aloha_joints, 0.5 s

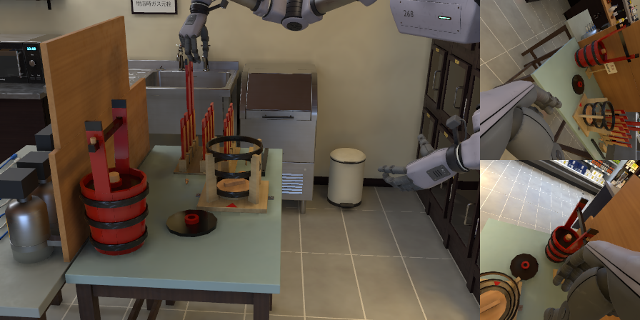R joints 26 63 82 78 -93 -33, 462 -595 492, -20 -4 -98, 84 51 -19, 32, tips 15 23 125, 23 70 125, 5 71 125, -11 40 66, -27 37 60. L joints -28 40 128 90 -60 55, 278 163 363, -29 -95 -9, -72 16 67, 96, tips 15 12 123, 26 -105 124, 5 -106 125, -16 -106 122, -40 -102 103. Torso joints 785. Base. Camera 1141 987 795, -43 -83 -37, -89 46 0
[-0.489, 0.699, 2.235, 1.566, -1.045, 0.962, 1.00, 0.015, 0.012, 0.123, 0.026, -0.105, 0.124, 0.005, -0.106, 0.125, -0.016, -0.106, 0.122, -0.040, -0.102, 0.103, 0.452, 1.095, 1.428, 1.365, -1.623, -0.575, 0.34, 0.015, 0.023, 0.125, 0.023, 0.070, 0.125, 0.005, 0.071, 0.125, -0.011, 0.040, 0.066, -0.027, 0.037, 0.060, 0.785, 0.000, 0.000, 0.000]

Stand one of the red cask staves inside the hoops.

[-0.488, 0.699, 2.234, 1.567, -1.046, 0.961, 1.00, 0.015, 0.012, 0.123, 0.026, -0.105, 0.124, 0.005, -0.106, 0.125, -0.016, -0.106, 0.122, -0.040, -0.102, 0.103, 0.449, 1.097, 1.429, 1.368, -1.619, -0.574, 0.34, 0.015, 0.023, 0.125, 0.022, 0.071, 0.125, 0.005, 0.070, 0.125, -0.012, 0.040, 0.065, -0.027, 0.037, 0.059, 0.785, -0.105, -0.129, 0.178]
